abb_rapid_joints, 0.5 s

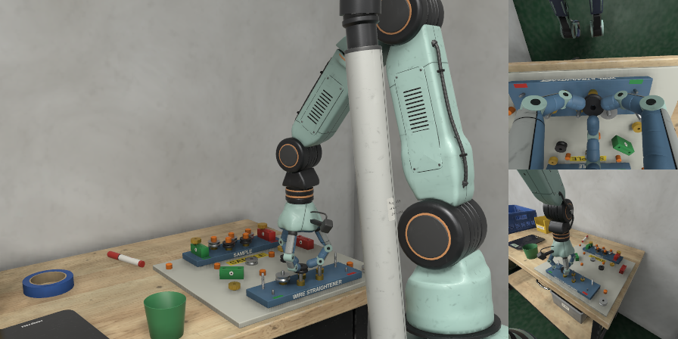R joints -13 -1 138 -3 35 -42, 280 65 69, -1 0 -100, 54 84 -1, 25, tips 0 -21 132, 18 10 132, -17 10 132. Torso joints 271. Base. Camera -599 803 509, 80 -57 -19, -58 -81 -2
MoveAbsJ [-12.6,-0.5,137.7,-3.2,35.3,-41.9], vmax, fine, tool0;
g_MoveTo 25.1;
Set_thumb [0.0,-21.1,131.9];
Set_index [18.0,10.1,131.7];
Set_middle [-17.4,9.8,131.5];
Set_torso [271.1];
Set_base [0.0,0.0,0.0];

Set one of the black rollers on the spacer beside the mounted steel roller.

MoveAbsJ [-12.5,1.0,138.3,-3.3,33.2,-41.8], vmax, fine, tool0;
g_MoveTo 10.7;
Set_thumb [0.0,-11.1,125.7];
Set_index [4.0,2.8,122.2];
Set_middle [-5.3,1.0,122.5];
Set_base [-0.1,-0.2,0.0];
